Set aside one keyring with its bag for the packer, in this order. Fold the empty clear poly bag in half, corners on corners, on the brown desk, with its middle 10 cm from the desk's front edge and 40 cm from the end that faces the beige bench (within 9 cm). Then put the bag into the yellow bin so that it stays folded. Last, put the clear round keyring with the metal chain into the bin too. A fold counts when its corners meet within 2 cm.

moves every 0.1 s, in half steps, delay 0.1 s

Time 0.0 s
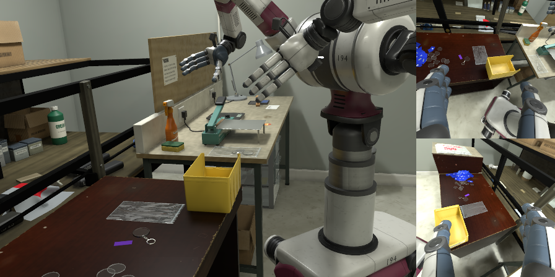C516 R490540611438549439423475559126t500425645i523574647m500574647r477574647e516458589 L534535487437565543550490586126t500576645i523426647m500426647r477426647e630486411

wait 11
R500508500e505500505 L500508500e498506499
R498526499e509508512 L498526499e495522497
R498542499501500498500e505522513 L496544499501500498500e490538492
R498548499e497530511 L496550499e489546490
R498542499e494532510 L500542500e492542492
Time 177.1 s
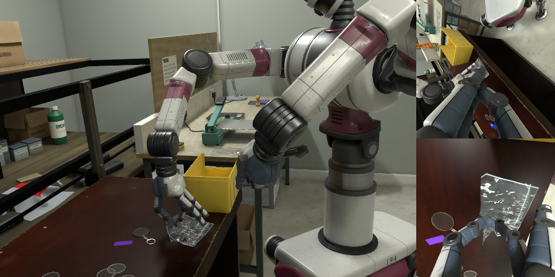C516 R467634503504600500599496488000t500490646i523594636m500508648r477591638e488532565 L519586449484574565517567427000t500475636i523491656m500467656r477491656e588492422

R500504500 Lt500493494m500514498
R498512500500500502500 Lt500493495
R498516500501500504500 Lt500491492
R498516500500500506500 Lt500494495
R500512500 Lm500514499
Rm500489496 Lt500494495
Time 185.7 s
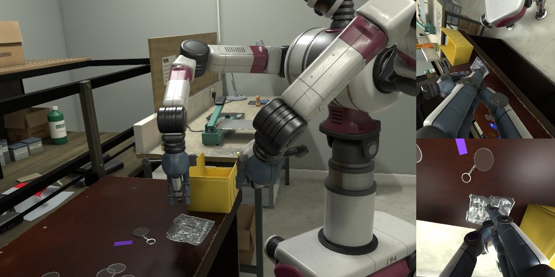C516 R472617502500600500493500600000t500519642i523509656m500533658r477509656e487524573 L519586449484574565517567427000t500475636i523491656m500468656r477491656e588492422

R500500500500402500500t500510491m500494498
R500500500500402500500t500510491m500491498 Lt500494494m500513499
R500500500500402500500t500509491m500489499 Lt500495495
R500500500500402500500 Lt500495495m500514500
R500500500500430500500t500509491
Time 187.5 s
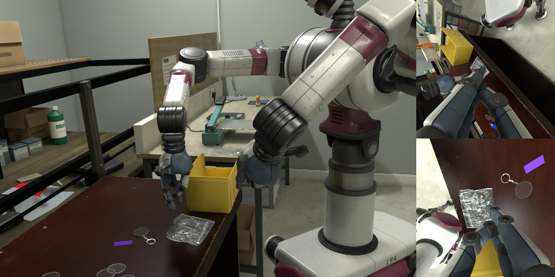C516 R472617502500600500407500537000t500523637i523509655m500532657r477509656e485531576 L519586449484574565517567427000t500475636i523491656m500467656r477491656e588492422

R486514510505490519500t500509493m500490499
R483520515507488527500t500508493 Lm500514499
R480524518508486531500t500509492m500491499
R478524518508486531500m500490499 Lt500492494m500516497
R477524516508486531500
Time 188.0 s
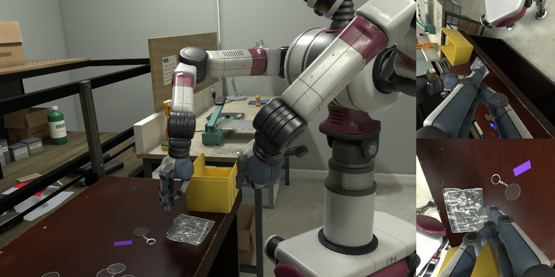C516 R468621506481598504406481528000t500523637i523509655m500532656r477509656e486530575 L519586449484574565517567427000t500476636i523491656m500468657r477491656e588492422

R479524516506486532500t500511490m500490500 Lt500493495m500513498
R483528515505486528500t500508493 Lt500494494m500513499
R488532511505490521500t500508493m500490500 Lt500493493
R494538508503494514500 Lt500495495m500514500
R499542502502498508500t500507493
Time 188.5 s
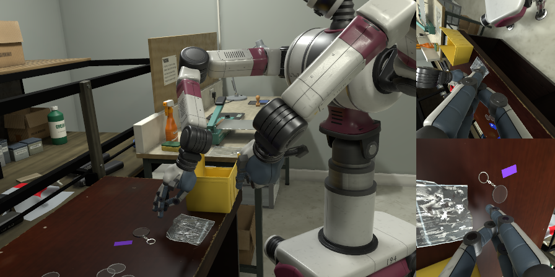C516 R463628510456590506411456515000t500524637i523509655m500533657r477509656e486530571 L519586449484575565517567427000t500475636i523491656m500467656r477491656e588492422

R506542500t500508493m500489499 Lm500514499
R512536499t500507494 Lt500492494m500517497
R519526495t500509492 Lt500492494m500514498
R529512493t500509493m500489498 Lt500493495
R532502490t500507494m500490499 Lt500494494
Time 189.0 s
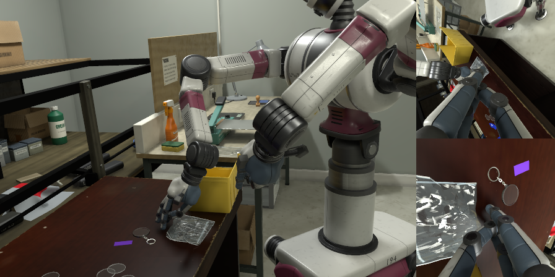C516 R464638509453588506413453514000t500524637i523509655m500532656r477509656e487537568 L519586449484575565517567427000t500475636i523491656m500468656r477491656e588492422

R532500490t500507494m500488499 Lt500493494m500514499
R534500489t500508493m500490500 Lt500495495
R534500489t500508494m500488500
R535500491t500509494m500487500
R535500491t500512492m500485499
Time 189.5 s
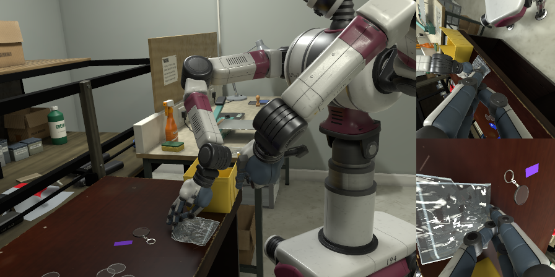C516 R473638507453588506413453514000t500524637i523509655m500533656r477509656e489537564 L519586449484574565517567427000t500475636i523491656m500467656r477491656e588492422

R532500490t500513492m500483499 Lt500494496
R531500490t500512492m500484499
R519488495t500510493m500482499 Lt500492494m500514498
R504472499 Lt500493494
R494456501t500509493 Lt500494494m500514499
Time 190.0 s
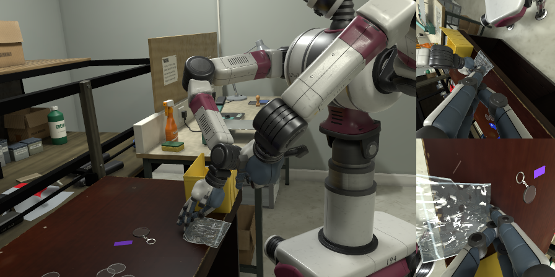C516 R481637505453588506413453514000t500526638i523509655m500536657r477509656e490536561 L519586449484574565517567427000t500475636i523491656m500467656r477491656e588492422

R492446502t500510493m500480499 Lt500493493
R510446498496500507500m500481500 Lt500495495
R536456489490502517500t500509492m500481500
R561468480487502524500t500508493m500481500
R575478477487502528500t500508493m500482499e526506442 Lt500493494
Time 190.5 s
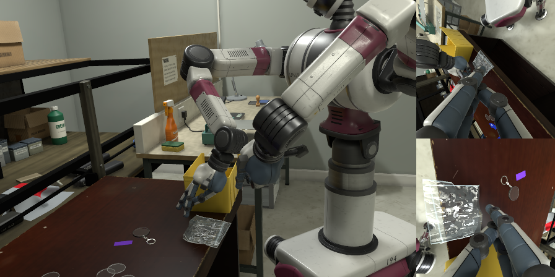C516 R484625504448586503416449516000t500526639i523509655m500538658r477509656e490528561 L519586449484574565517567427000t500475636i523491656m500467656r477491656e588492422

R582494475491502529500m500483499e539524424 Lt500491492
R588514472499502527500e553542406 Lt500493495
R585530470504502524500t500508493m500484498 Lt500492494
R580536474505500521500m500484498 Lt500495496m500514498
R565530479504500517500t500507494e557556438 Lt500493494
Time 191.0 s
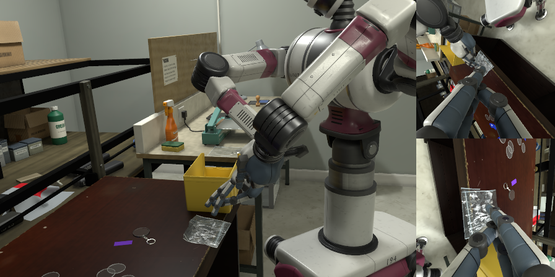C516 R505625497429571500431431521000t500526639i523509655m500536657r477509656e501535541 L519586449484574565517567427000t500475636i523491656m500467656r477491656e588492422

R547520484503500514500t500507493m500484499e542550462 Lt500495496
R527512491502500508500t500506494m500485499 Lt500494495
R511506495t500506493 Lm500514499
R502502500t500507492m500484499 Lt500494494
Rt500506493m500486500
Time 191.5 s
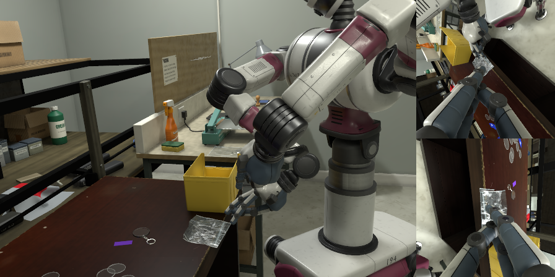C516 R515629493422563501439423519000t500526638i523509655m500535656r477509656e511545531 L519586449484574565517567427000t500475636i523491656m500467656r477491656e588492422

Rt500506493 Lm500514500
Rt500506493m500486500
Rm500487499 Lm500514499
Rt500507493m500488499
Rt500506493m500485498 Lt500493494m500515498
Rt500500498i500511502m500493499r500511501 Lt500494496m500514498
Rt500471514i500540500m500513500r500539500 Lt500493494
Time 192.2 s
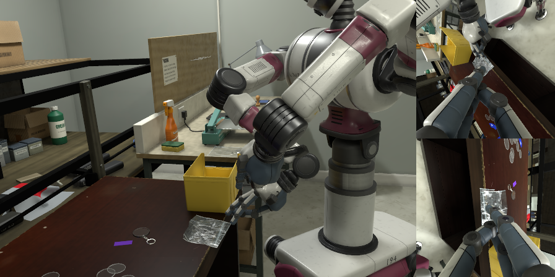C516 R515629493422563501438423519000t500523637i523510656m500531656r477509656e511545531 L519586449484574565517567427000t500475636i523491656m500468656r477491656e588492422

Rt500437519i500566491m500535495r500566491 Lt500493495
Rt500409507i500577475m500545489r500578475 Lt500494495m500514499
Rt500421494m500534489r500555476
Rt500449488m500518493 Lt500494494
Rt500475491i500510492m500506497
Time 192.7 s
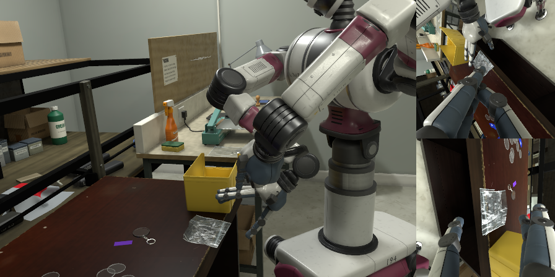C516 R515629493422563501438423519118t500438651i523593637m500574648r477593637e511544531 L519586449484574565517567427000t500474636i523491656m500467656r477491656e588492422

Ri500504496r500508494
Rt500496499i500505495m500499500 Lt500494495
Rt500499500m500499500
Rm500499500
Rm500499500 Lt500494496
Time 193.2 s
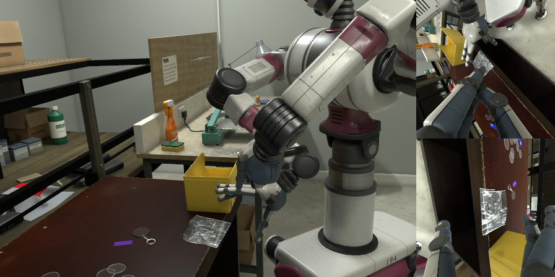C516 R515629493422563501438423519126t500422645i523602630m500576646r477601630e511544531 L519586449484574565517567427000t500475636i523491656m500467656r477491656e588492422

Rt500501500 Lm500514498
Rt500501500 Lt500493494
Lt500495495
Rt500501500m500499500 Lm500514499
hold
Lm500514500
Lt500495495
hold
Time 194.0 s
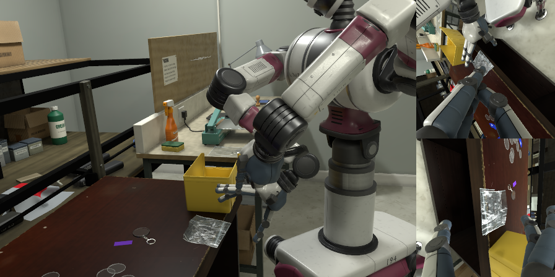C516 R515629493422563501438423519126t500425645i523602629m500574647r477601630e511544531 L519586449484574565517567427000t500475636i523491656m500467656r477491656e588492422

Lm500518497
Lt500494495m500515498
Lm500513499
Lt500494495m500513499
Lt500492493
Lt500493494
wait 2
Lt500493495
hold
Lt500494495
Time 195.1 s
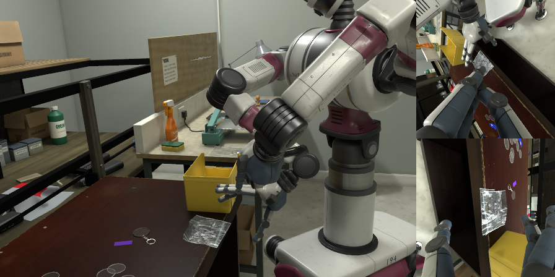C516 R515629493422563501438423519126t500425645i523602629m500574647r477601630e511544531 L519586449484574565517567427000t500475636i523491656m500467656r477491656e588492422

Lm500514498
Lt500493494
Lt500494496
Lt500494495
Lm500514499
Lt500494494
hold
hold
hold
Lt500494495
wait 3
Lt500494495
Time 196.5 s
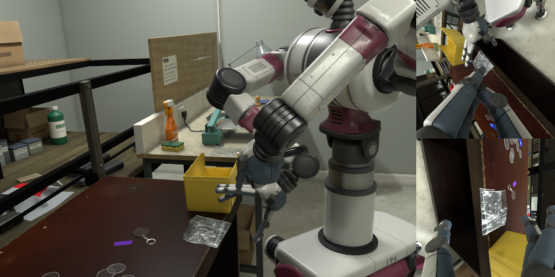C516 R515629493422563501438423519126t500425645i523602629m500574647r477601630e511544531 L519586449484574565517567427000t500474636i523491656m500467656r477491656e588492422

hold
Lm500514498
hold
hold
Lm500514499
hold
hold
Lt500494494m500514500
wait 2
Lm500519497
Lm500515498
hold
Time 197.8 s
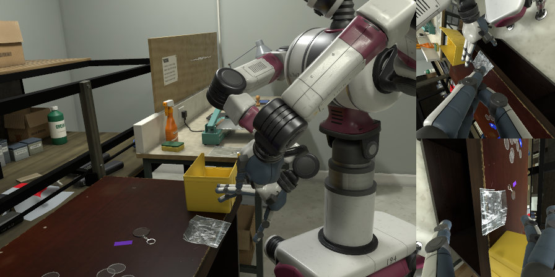C516 R515629493422563501438423519126t500425645i523602629m500574647r477601630e511544531 L519586449484574565517567427000t500475636i523491656m500468656r477491656e588492422

Lt500493494
Lt500495496
Lt500494495
Lt500493495
hold
Lt500494496
Lt500493494m500514499
Lt500495495
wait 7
Lt500495496
Lm500514498
hold
hold
Lm500513499
Lt500495495
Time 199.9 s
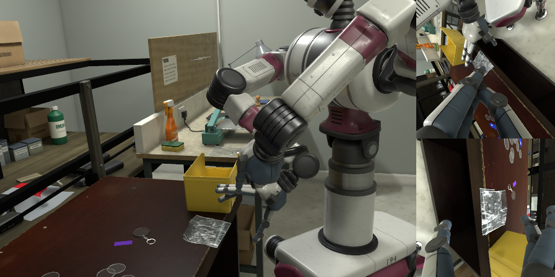C516 R515629493422563501438423519126t500425645i523602629m500574647r477601630e511544531 L519586449484574565517567427000t500475636i523491656m500468656r477491656e588492422

hold
Lm500514500
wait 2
Lt500494495m500514499
Lt500492493m500517498
Lt500492494m500514498
Lt500493495
hold
Lt500492494
Lt500494495
Lt500495495m500514499
hold
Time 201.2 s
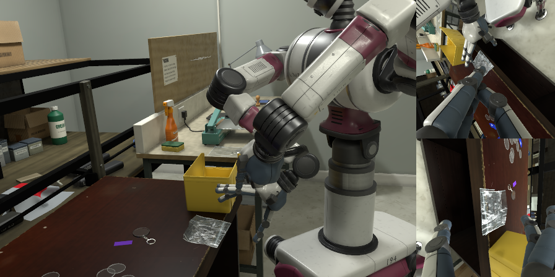C516 R515629493422563501438423519126t500425645i523602629m500574647r477601630e511544531 L519586449484574565517567427000t500475636i523491656m500467656r477491656e588492422

hold
hold
Lt500494496m500514498
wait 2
Lt500494494m500513499
Lt500495495
Lt500495495m500514500
hold
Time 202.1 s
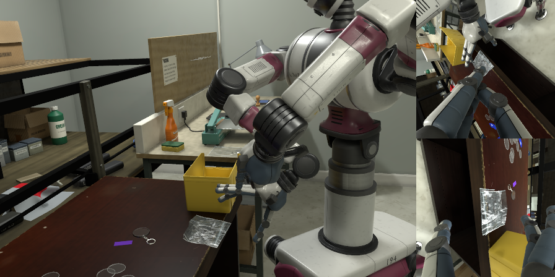C516 R515629493422563501438423519126t500425645i523602629m500574647r477601630e511544531 L519586449484574565517567427000t500475636i523491656m500467656r477491656e588492422

Lm500514499
hold
Lt500494495m500515498
Lm500514498
hold
Lm500513499
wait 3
R492518502
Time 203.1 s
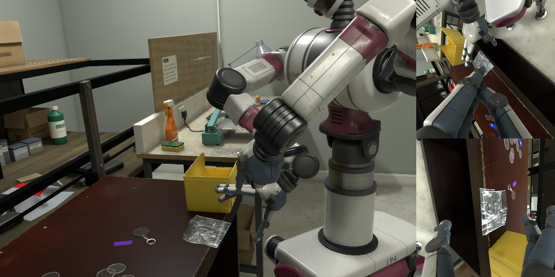C516 R515629493422563501438423519126t500425645i523602629m500574647r477601630e511544531 L519586449484574565517567427000t500475636i523491656m500468656r477491656e588492422

R483536504500500498500
R475548506499500496500
R471554507499500494500
R471556509
R473554507499500496500 Lt500494496m500514498
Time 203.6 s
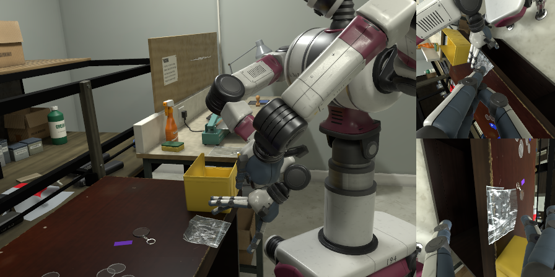C516 R510640495424565501436425519126t500425645i523602629m500574647r477601630e510549533 L519586449484575565517567427000t500475636i523491656m500468656r477491656e588492422

R479548505499500496500
R484538504
R491528504 Lt500495495m500514499
R494524501 Lt500495495
R496524501
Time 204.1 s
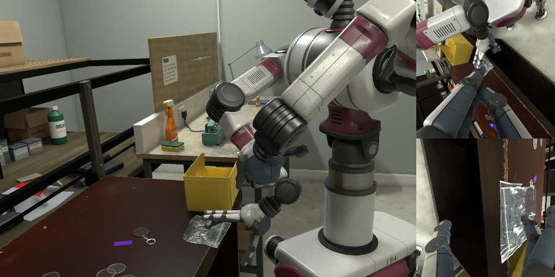C516 R505651496425566501435426519126t500425645i523602629m500574647r477601630e510556536 L519586449484575565517567427000t500475636i523491656m500467656r477491656e588492422

R496520501 Lt500495495m500514500
R498512500 Lt500495494
hold
R506502499500500498500 Lt500494495m500517498
R512502497m500497502 Lm500516498
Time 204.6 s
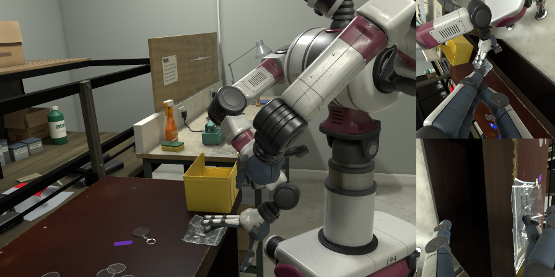C516 R505654496425566501435426519126t500425645i523602629m500577645r477601630e511559536 L519586449484574565517567427000t500476636i523491656m500468657r477491656e588492422

R519502495m500496502 Lt500491493m500513498
R521500493m500494502 Lt500492494
R519500493 Lt500490492
R515500494m500493503 Lt500493494
Rm500493503 Lt500493494
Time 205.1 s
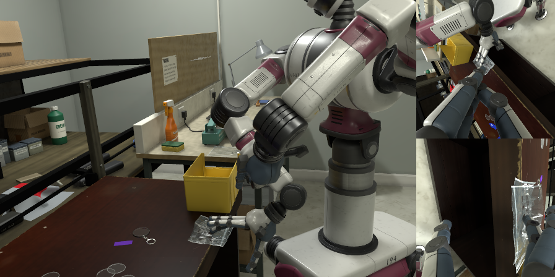C516 R510655495425566501435427519126t500425645i523602629m500577645r477601630e513560534 L519586449484574565517567427000t500475636i523491656m500467656r477491656e588492422

R502498500m500492503 Lt500495496
R500488500 Lt500494496m500514498
R498476500500500500500m500492503 Lt500493495
R494474501501500504500
R490482502502500508500t500504499m500497499 Lm500514499
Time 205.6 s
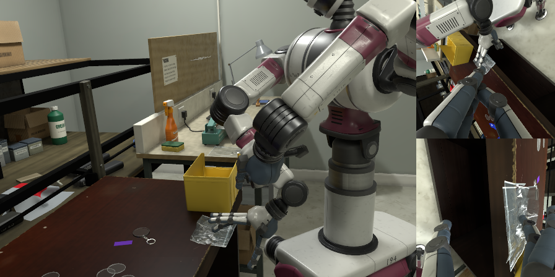C516 R510651494425566501435426519126t500425645i523602629m500570648r477601630e512558534 L519586449484574565517567427000t500474636i523491656m500467656r477491656e588492422

R488486503502500510500t500510499m500499498 Lt500494494
R486488503502500510500t500511499m500496498
R486488503502500510500t500510500m500491499
R486488503503500512500t500509500m500489500e502502500
R486488503505500511500t500507500m500489500e500508502 Lt500494495
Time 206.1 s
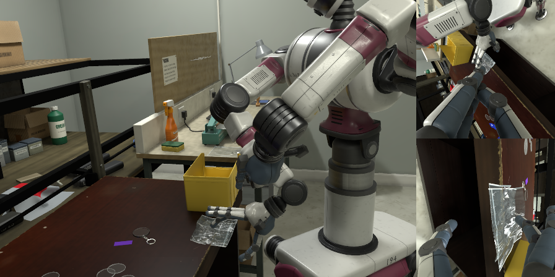C516 R507647495420560502442421518106t500437645i523602629m500561647r477601630e513556533 L519586449484574565517567427000t500474636i523491656m500467656r477491656e588492422

R486488503504500509500t500506500m500489500e499508504
R486488502502500510500t500506500m500489500e500504502
R488490503502500510500t500507500m500489500
R494494501t500508500m500488500 Lt500494495
R498498500500500502500t500508500m500488500
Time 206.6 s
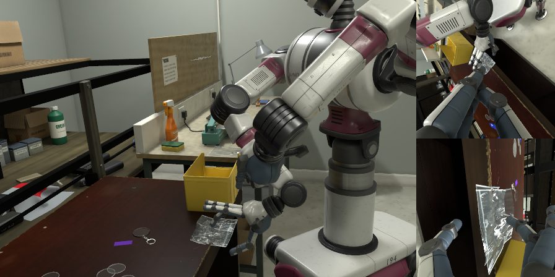C516 R503644496415552504449415515080t500447645i523602629m500544647r477601630e513557533 L519586449484574565517567427000t500474636i523491656m500467656r477491656e588492422

Rt500509500m500495500
Rt500509500m500495500
Rt500509500
Rt500508500m500497500
Rt500500499m500497499 Lt500494494m500514499
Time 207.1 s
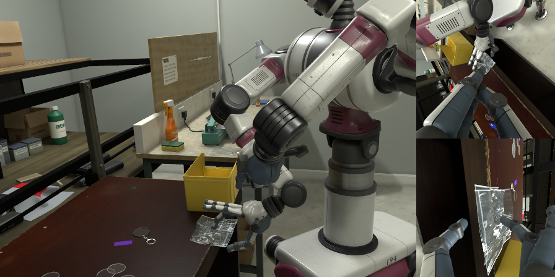C516 R503644496415552504449415515059t500458645i523602629m500534647r477601630e513557533 L519586449484574565517567427000t500474636i523491656m500467656r477491656e588492422

Rt500502499i500498502m500493499r500499501
Ri500501500m500499500r500501499
Rt500505500
Rt500505500r500502498 Lt500494495
Rt500502500i500498502m500497499r500501499
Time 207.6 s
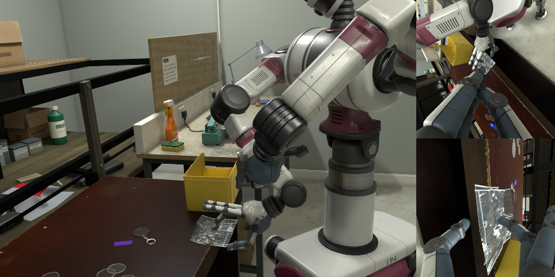C516 R503644496415552504449415515052t500462645i523603628m500532647r477601631e513557533 L519586449484574565517567427000t500475636i523491656m500467656r477491656e588492422

Rt500502500i500499501m500501500r500503497
Rt500502500r500503497 Lt500493494
Lt500495496
Lt500493494
Lt500493495m500514498
hold
Lt500494495
hold
Lm500515499
hold
Lt500494495m500515500
Lt500494494
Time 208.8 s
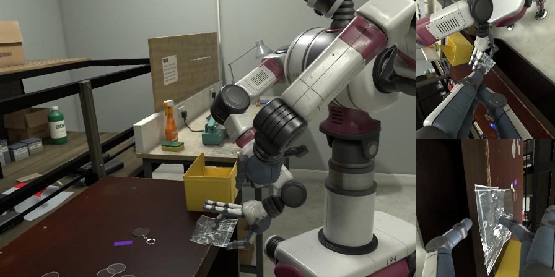C516 R503644496415552504449415515049t500465645i523602629m500532646r477600631e513557533 L519586449484574565517567427000t500474636i523491656m500467655r477491656e588492422

Lm500515499
Lt500494494
hold
Lt500494495
hold
Lt500493494m500514498
Lt500493495
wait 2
Lm500514499
Lt500494494
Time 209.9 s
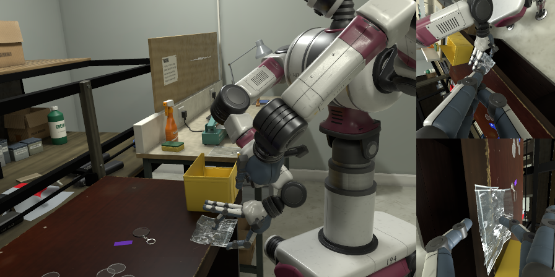C516 R503644496415552504449415515049t500465645i523602629m500532646r477600631e513557533 L519586449484574565517567427000t500474636i523491656m500467656r477491656e588492422

hold
Lm500515500
hold
Lm500515499
Lm500518497
Lm500515498
Lm500515498
Lm500514499
hold
Lt500494495
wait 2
Lm500514498
hold
Lm500514498
hold
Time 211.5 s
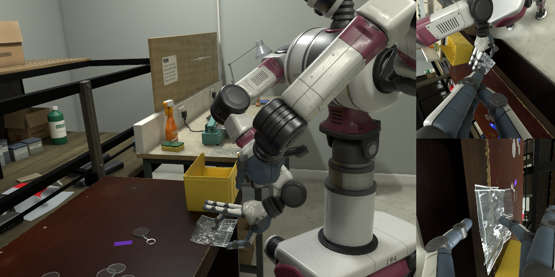C516 R503644496415552504449415515049t500465645i523602629m500532646r477600631e513557533 L519586449484574565517567427000t500474636i523491656m500467655r477491656e588492422

Lm500514499
hold
Lt500494494
Lm500514500
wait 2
Lm500515499
hold
Lt500493494m500515498
Lt500494496m500518497
R497498503500498500500 Lt500494495m500514498
R491494506 Lt500493494m500513499
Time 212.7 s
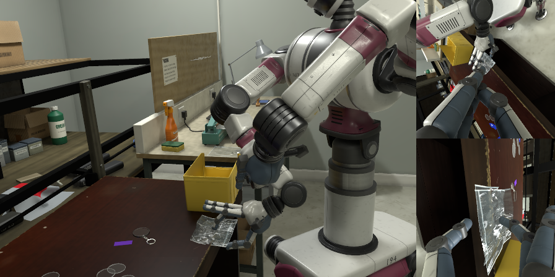C516 R503644496415552504449415515049t500465645i523602629m500532646r477600631e513557533 L519586449484574565517567427000t500475636i523491656m500468656r477491656e588492422

R488490509500498500500
R488490509t500502500m500498500r500502498
R491490506t500505500m500495500
R496490501t500507500m500493500
R500488500t500512500m500488500
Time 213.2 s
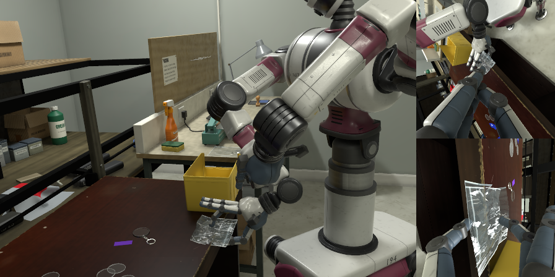C516 R501642498415552502449415514046t500467645i523602629m500531647r477600632e510554534 L519586449484574565517567427000t500475636i523491656m500467656r477491656e588492422

R500488500t500505500m500495500
R500490500t500505500m500495500
R500490500t500505500m500495500
R500490500 Lt500494495
R500488500t500505500m500495500 Lm500514498
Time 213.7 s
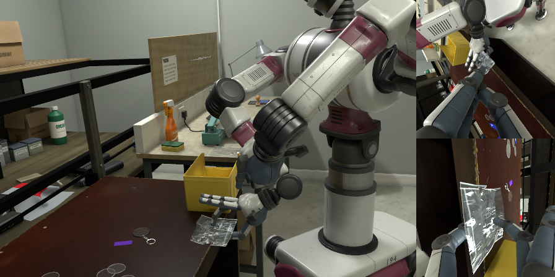C516 R501639498415552502449415514027t500476645i523602629m500521647r477600632e509552534 L519586449484574565517567427000t500475636i523491656m500467656r477491656e588492422

R500488500t500505500m500495500
R498490500t500505500m500495500 Lm500514498
R498490500t500505500m500495500
R500490500t500505500m500495500 Lm500514499
R500488500t500505500m500495500
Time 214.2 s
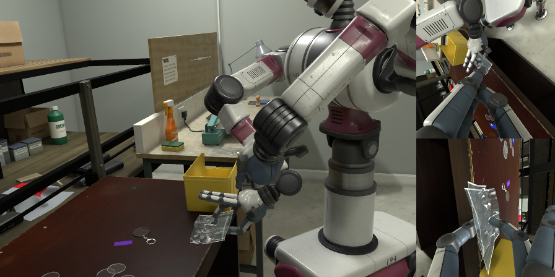C516 R500636498415552503449415514013t500483645i523602629m500513647r477600632e509550535 L519586449484574565517567427000t500475636i523491656m500468655r477491656e588492422

R500488500t500505500m500495500 Lt500494494
Rt500505500m500495500 Lm500514500
Rt500505500m500495500
Rt500505500m500495500 Lm500514499
Rt500505500m500494500 Lt500493495m500515498
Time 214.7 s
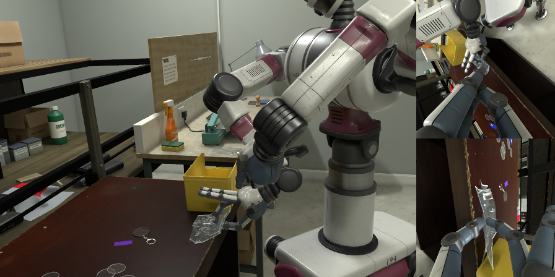C516 R500634498415552503449415514000t500489645i523602629m500507647r477600632e508548535 L519586449484574565517567427000t500475636i523491656m500467656r477491656e588492422

Rt500506500m500493499 Lt500492494m500518497
Rt500504498m500493497 Lt500494496m500514498
Rt500507497i500498502m500489495r500501499 Lt500494495m500514499
Rt500508497i500496503r500499501 Lt500493493
Ri500495504r500498502 Lt500495495
Lm500514499
